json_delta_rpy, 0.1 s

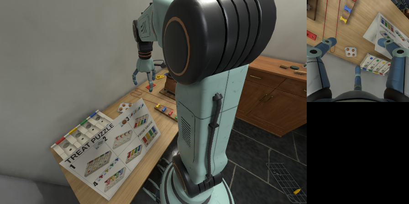R 355 -210 320, -1 1 -100, -2 100 1, 109, tips 0 -65 147, 53 31 147, -53 31 147. Base. Camera 25 147 666, 43 -55 -72, -79 -62 0

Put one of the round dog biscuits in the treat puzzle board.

{"arm": {"position": {"x": 17.5, "y": -0.1, "z": -21.7}, "rotation": {"roll": 0.0, "pitch": 0.0, "yaw": 0.5}, "grip": 0.65, "thumb": {"thumb_x": 0.0, "thumb_y": 2.8, "thumb_z": 0.1}, "index": {"index_x": -3.1, "index_y": -1.6, "index_z": 0.1}, "middle": {"middle_x": 3.1, "middle_y": -1.6, "middle_z": 0.1}}}
